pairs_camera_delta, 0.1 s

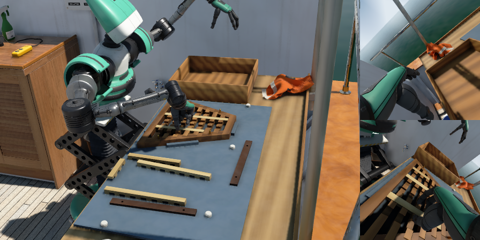R -4 18 1587, 0 86 51, 28 -49 83, 12, tips 15 26 124, 21 71 125, 6 34 76, -12 73 121, -19 33 63. L 219 -464 2026, 5 88 48, -95 -11 30, 96, tips 15 12 123, 21 -106 124, 4 -106 125, -12 -107 122, -28 -104 102. Base. Camera 1677, -6 -88 -48

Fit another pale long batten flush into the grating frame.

R: position x=+0 y=+0 z=+0 grip=-3 thumb thumb_x=+0 thumb_y=+3 thumb_z=+0 index index_x=+0 index_y=-1 index_z=+1 middle middle_x=+0 middle_y=+0 middle_z=+1 ring ring_x=+0 ring_y=-3 ring_z=+0 little little_x=+0 little_y=+0 little_z=+0 | L: position x=+0 y=+0 z=+0 | base forward=+0 left=+0 turn_left=+0.0
